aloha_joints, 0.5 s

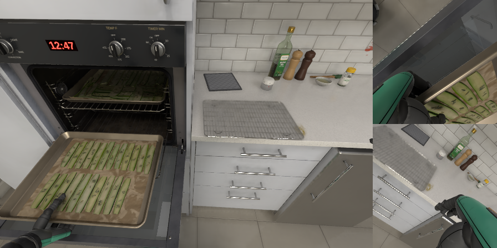R joints 64 114 -67 121 90 -45 12, 371 -462 1101, 0 0 -100, 100 0 0, 96, tips 15 -12 123, 21 104 125, 4 106 125, -13 107 122, -28 104 102. L joints 23 93 -92 121 -55 -43 -42, 319 402 882, 100 1 1, -1 2 100, 13, tips 15 -29 124, 21 -57 125, 3 -58 126, -13 -58 123, -28 -57 109. Torso joints 362. Camera 98 6 1427, 74 4 -67, 6 -100 0
[0.398, 1.626, -1.602, 2.117, -0.962, -0.748, -0.741, 0.14, 0.015, -0.029, 0.124, 0.021, -0.057, 0.125, 0.003, -0.058, 0.126, -0.013, -0.058, 0.123, -0.028, -0.057, 0.109, 1.110, 1.992, -1.174, 2.119, 1.577, -0.788, 0.216, 1.00, 0.015, -0.012, 0.123, 0.021, 0.104, 0.125, 0.004, 0.106, 0.125, -0.013, 0.107, 0.122, -0.028, 0.104, 0.102, 0.362]

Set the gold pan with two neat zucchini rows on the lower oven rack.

[0.458, 1.516, -1.521, 2.003, -0.835, -0.658, -0.830, 0.00, 0.016, -0.033, 0.124, 0.020, -0.046, 0.121, 0.005, -0.047, 0.121, -0.012, -0.049, 0.120, -0.026, -0.051, 0.108, 1.111, 1.997, -1.178, 2.119, 1.581, -0.784, 0.211, 1.00, 0.015, -0.012, 0.123, 0.021, 0.105, 0.124, 0.004, 0.106, 0.125, -0.013, 0.107, 0.122, -0.028, 0.104, 0.102, 0.362]
